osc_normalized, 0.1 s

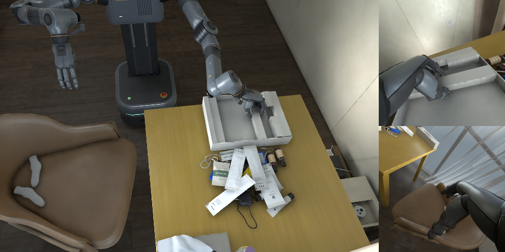R 542 -272 919, 0 0 -100, 100 0 0, 96, tips 17 -13 122, 29 106 124, 6 107 125, -18 107 121. L 755 471 808, 30 16 -94, 18 -98 -11, 15, tips 16 -24 123, 25 -67 124, 6 -44 65, -13 -41 58. Camera 1429 34 1820, -54 12 -84, 15 99 4

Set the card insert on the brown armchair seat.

[0.000, 0.000, 0.000, 0.000, 0.000, 0.000, -1.00, 0.000, 0.000, 0.000, 0.000, 0.000, 0.000, 0.000, 0.000, 0.000, 0.000, 0.000, 0.000, 0.002, 0.000, 0.012, 0.000, 0.000, 0.000, 0.99, 0.000, 0.000, 0.000, 0.000, 0.000, 0.000, 0.000, -0.007, -0.009, 0.000, 0.000, 0.000]
